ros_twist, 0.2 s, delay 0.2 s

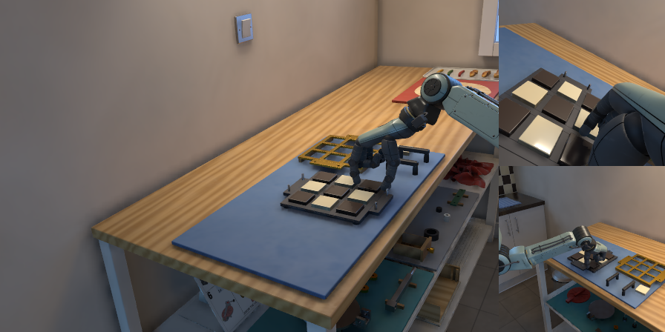R 537 -106 47, 5 20 -98, 100 3 6, 32, tips 19 20 149, 19 90 150, 8 52 83, -13 50 74. Camera 101 884 559, 58 -71 -39, -79 -60 -9

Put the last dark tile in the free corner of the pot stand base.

twist: {linear: {x: 0.012, y: -0.015, z: 0.069}, angular: {x: 0.02, y: 0.01, z: 0.00}}
gripper: {position: 0.042}
thumb: {thumb_x: 0.001, thumb_y: -0.031, thumb_z: 0.000}
index: {index_x: 0.000, index_y: 0.034, index_z: -0.003}
middle: {middle_x: 0.000, middle_y: 0.001, middle_z: 0.006}
ring: {ring_x: 0.000, ring_y: 0.000, ring_z: 0.007}
